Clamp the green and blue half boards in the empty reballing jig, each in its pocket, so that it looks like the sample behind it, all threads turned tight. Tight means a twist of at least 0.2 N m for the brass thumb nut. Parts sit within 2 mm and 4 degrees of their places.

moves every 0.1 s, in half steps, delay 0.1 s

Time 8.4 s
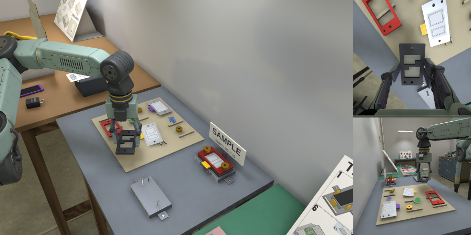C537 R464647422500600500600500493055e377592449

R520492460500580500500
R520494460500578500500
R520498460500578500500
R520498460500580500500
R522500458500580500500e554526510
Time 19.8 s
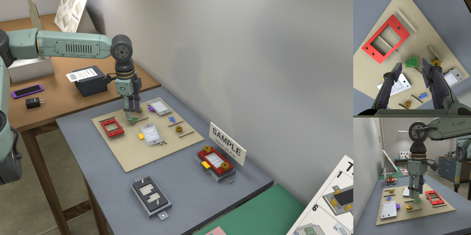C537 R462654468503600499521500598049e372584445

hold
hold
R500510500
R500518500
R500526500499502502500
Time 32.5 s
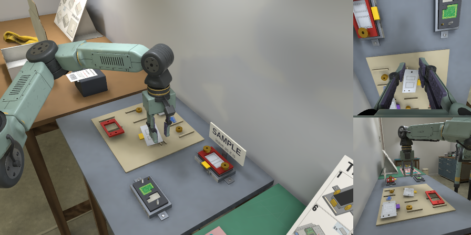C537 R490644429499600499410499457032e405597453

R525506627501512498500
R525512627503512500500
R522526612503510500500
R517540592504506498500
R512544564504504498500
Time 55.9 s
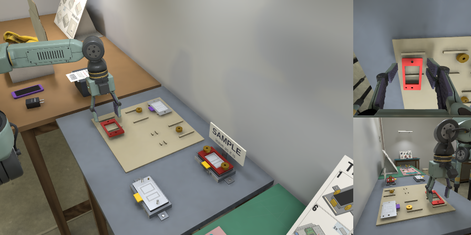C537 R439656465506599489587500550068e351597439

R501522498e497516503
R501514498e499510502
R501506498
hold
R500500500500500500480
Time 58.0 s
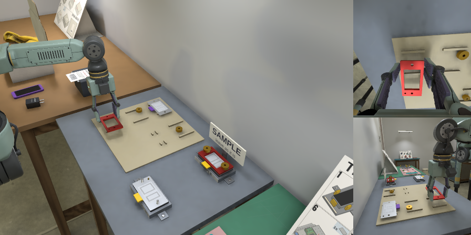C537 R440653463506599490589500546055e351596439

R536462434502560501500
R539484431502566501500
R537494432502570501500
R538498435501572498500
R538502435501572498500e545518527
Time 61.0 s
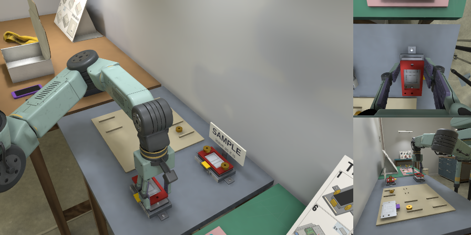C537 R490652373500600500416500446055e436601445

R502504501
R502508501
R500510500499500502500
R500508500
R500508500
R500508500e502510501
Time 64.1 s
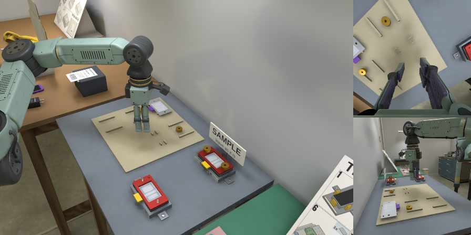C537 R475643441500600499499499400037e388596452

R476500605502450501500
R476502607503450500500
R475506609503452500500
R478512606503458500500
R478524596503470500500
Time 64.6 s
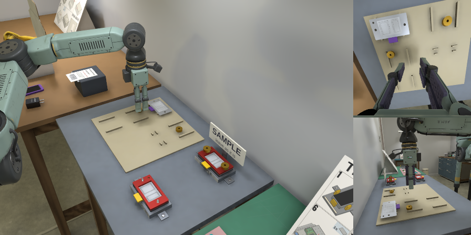C537 R469644469500600500543500410037e381595451

R482534578501482498500
R491536549500492500500
R497534523502496501500
R501520506
hold
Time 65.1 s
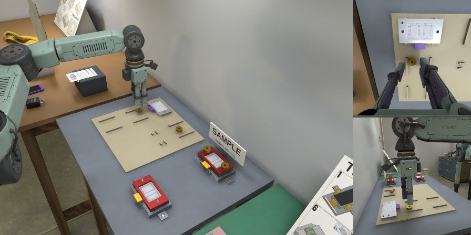C537 R466652484499600500554500416037e382600452

hold
R501508498
R500518500
R500526500
R500526500
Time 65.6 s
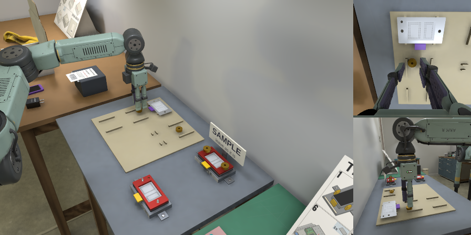C537 R466655484499600500554500416037e381601452

R500522500
R500514500
R500508500
hold
hold
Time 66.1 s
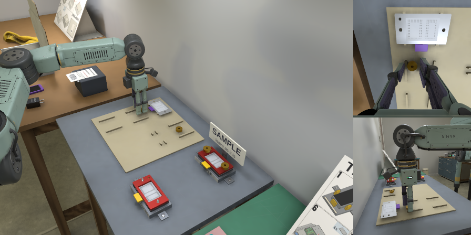C537 R466659484499600500554500416037e381603453

R500500500500500500481
hold
hold
hold
hold
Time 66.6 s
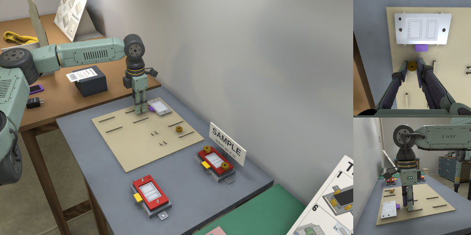C537 R466659484499600500554500416023e381603453

hold
R500500500500500500492
hold
hold
hold
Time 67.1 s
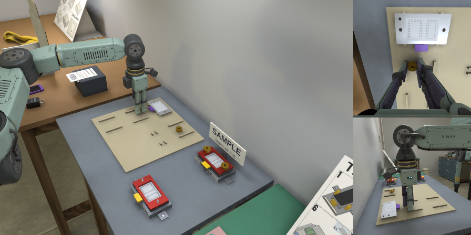C537 R466659484499600500554500416022e381603453

R501480498
R502458494
R504438473500492500500
R506430448500482500500
R511444421500470500500e492470491
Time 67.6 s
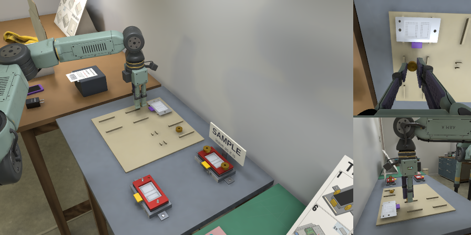C537 R466650480500600500557500418022e381599452

R513468405498460499500e494476492
R516488399497454500500
R514496398497450500500
R514500398497450500500
R515502396498450499500
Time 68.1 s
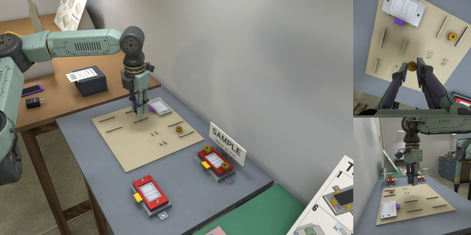C537 R470644455500600501584501446022e380591449

R515500396497450500500e518476494
R514500398497452500500e527500504
R517500397498450499500e532498505
R516502399498450499500e539500506
R514500398499450502500e547500505
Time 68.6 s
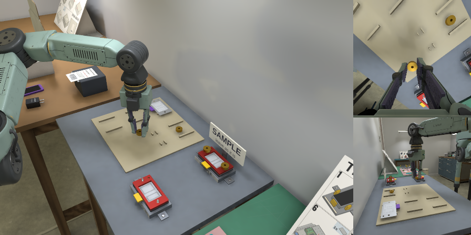C537 R474644427500600501599500490022e385586449

R514502398497452500500e556510507
R516504399497454500500e564504504
R515508396498458499500e565488497
R514514408500468500500
R509520420500478500500
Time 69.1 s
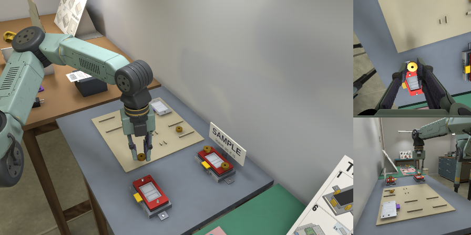C537 R477645400500600501595500530022e400585449

R508524447497490500500
R504524473497496500500
R503516490
hold
hold
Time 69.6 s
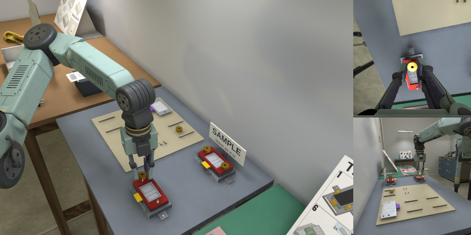C537 R479650390499600500593501537022e409583448

hold
R499502502
R499504502
R499508502
R499508502
R500508500
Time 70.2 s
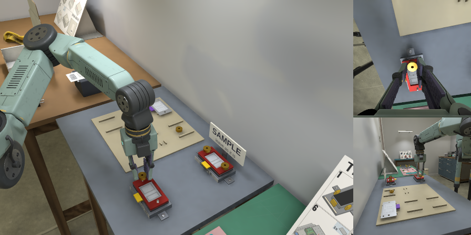C537 R479651391499600500593501537022e409583448

R500508500
R500508500
hold
R500500500
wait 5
R500500500501548498490
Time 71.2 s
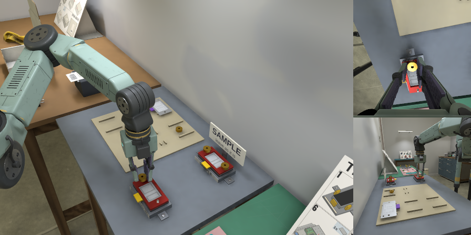C537 R479652391500600500593500537022e409583448

R500500500501596498500
R500500500500616500500
R502500501500616500500e509552518
R502500501500618500500
R502500501500618500500
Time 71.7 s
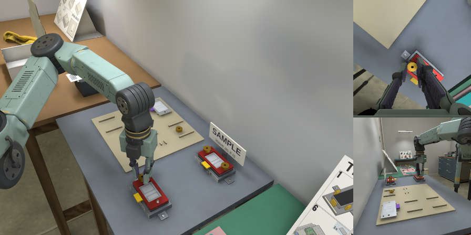C537 R479652391500600500593500463022e411592451

R500500500500618500500
R500500500500618500500e514552509
R500500500500618500500
R500500500500616500500e507518501
R500500500500616500500e501498498
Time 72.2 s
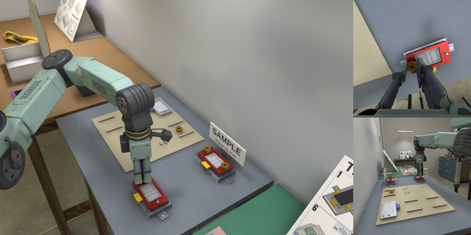C537 R479652391500600500511500401022e415605453

R500500500500618500500
R500500500500616500500e497496500
R500500500500618500500
R500500500500618500500e501498498
R500500500500616500500e498492499
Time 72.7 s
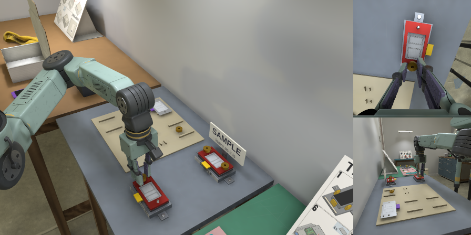C537 R479652390500600500418500443022e415605453

R500500500500618500500
R500500500500616500500e501496498
R500500500500618500500e500498500
R500500500501616498500e503506500
R500500500501616498500e497496500
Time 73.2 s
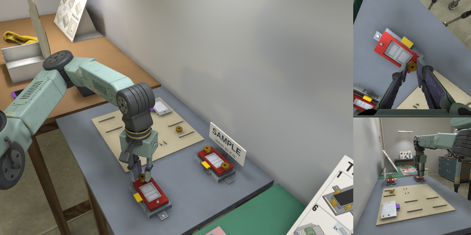C537 R479653390500600500410500544022e415605453

R500500500501616498500
R500500500500614500500e494488501
R500500500500618500500
R500500500500616500500
R500500500500610500510
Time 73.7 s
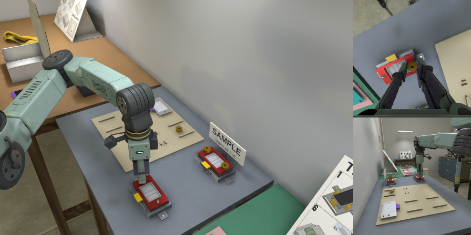C537 R479653390500600500496500600022e415605453

R500500500500572500500
R500500500500524500500
R500500500500460500500
R500500500500410500500e488466498
R500502500500388500500
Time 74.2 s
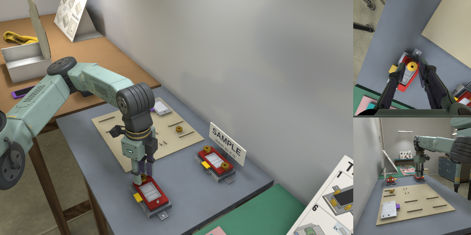C537 R479653390500600500536500593032e416609453

R500500500500382500500
R500500500500384500500
R500500500500382500500
R500500500500384500500
R502500501498382499500
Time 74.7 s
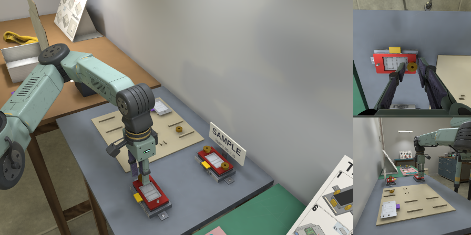C537 R479653390500600500436499577032e413598452

R500502500498382499500
R500500500500382500500
R500500500500382500500e497482495
R502500501500382500500e499500502
R502502501498382499500e500508503
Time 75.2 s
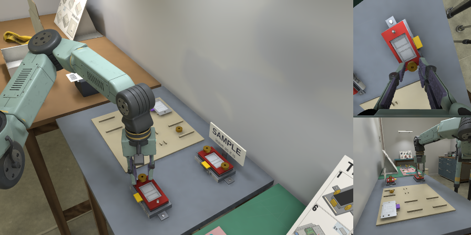C537 R479653390500600501402500479032e411588449

R500500500500382500500e499500502
R499500502500384500500e499502502
R499500502500382500500e498498499
R500500500500382500500e499502502
R500500500500380500500e500500500
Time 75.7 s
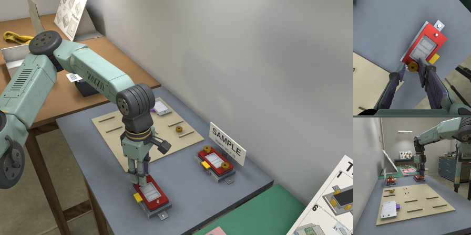C537 R479653391500600500472500404032e410588450

R500500500500384500500e500506503
R499502502500382500500e497498500
R498502499500382500500e499502502
R498500499500380500500e500500500
R500500500500382500500e500506503
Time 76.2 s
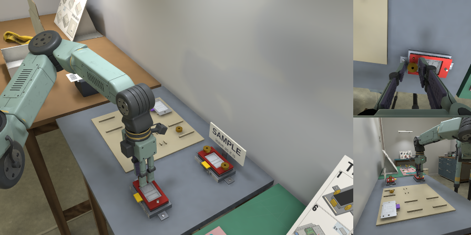C537 R479653391500600500573500431032e410589450

R500500500500382500500
R498502499500384500500e495480493
R498500499500388500484e497492497
R500500500498426499500
R502500501500470500500
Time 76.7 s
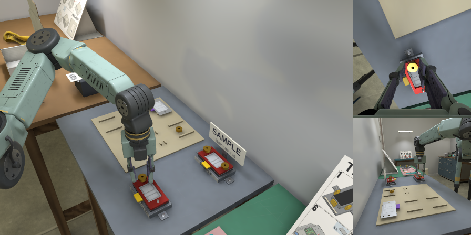C537 R478653390500600500595500530031e410586449

R500500500500492500500
hold
hold
R500500500500550500500
R500500500500598500490e511546515
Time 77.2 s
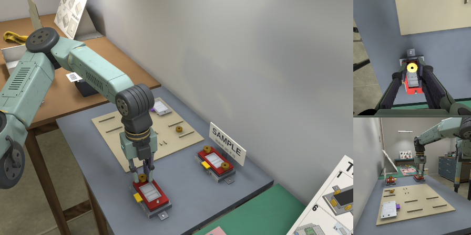C537 R479653391500600500590500543022e409586449

R500500500500618500500
R500500500500616500500
R500500500500620500500
R500500500500618500500e514550509
R500500500500618500500
